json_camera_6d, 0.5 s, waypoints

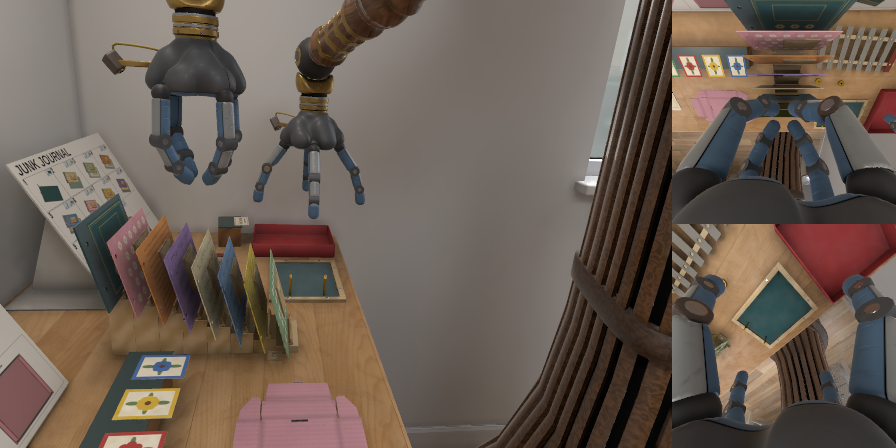R -56 -60 1001, -6 95 30, 99 2 13, 195, tips 0 -110 179, 109 0 179, 0 110 179, -109 0 179. L -200 -79 679, -6 95 30, -79 -23 57, 24, tips 0 22 179, 22 0 178, 0 -22 179, -22 0 178. Base. Camera 434, 6 -95 -30
{"right": {"position": [-0.056, -0.060, 1.001], "rotation": [-0.121, -0.309, 0.944, 0.991, 0.019, 0.133], "gripper": 0.195, "thumb": [0.000, -0.110, 0.179], "index": [0.109, 0.000, 0.179], "middle": [0.000, 0.110, 0.179], "ring": [-0.109, 0.000, 0.179]}, "left": {"position": [-0.200, -0.079, 0.679], "rotation": [-0.614, 0.203, -0.763, -0.787, -0.233, 0.571], "gripper": 0.024, "thumb": [0.000, 0.022, 0.179], "index": [0.022, 0.000, 0.178], "middle": [0.000, -0.022, 0.179], "ring": [-0.022, 0.000, 0.178]}, "base": [0.000, 0.000, 0.000]}

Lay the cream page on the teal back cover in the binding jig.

{"right": {"position": [-0.052, -0.045, 0.999], "rotation": [-0.121, -0.308, 0.944, 0.991, 0.019, 0.133], "gripper": 0.195, "thumb": [0.000, -0.110, 0.179], "index": [0.109, 0.000, 0.179], "middle": [0.000, 0.109, 0.179], "ring": [-0.109, 0.000, 0.179]}, "left": {"position": [-0.208, -0.001, 0.713], "rotation": [-0.614, 0.207, -0.762, -0.787, -0.231, 0.572], "gripper": 0.025, "thumb": [0.000, 0.022, 0.179], "index": [0.022, 0.000, 0.179], "middle": [0.000, -0.022, 0.179], "ring": [-0.022, 0.000, 0.179]}, "base": [0.000, 0.000, 0.000]}
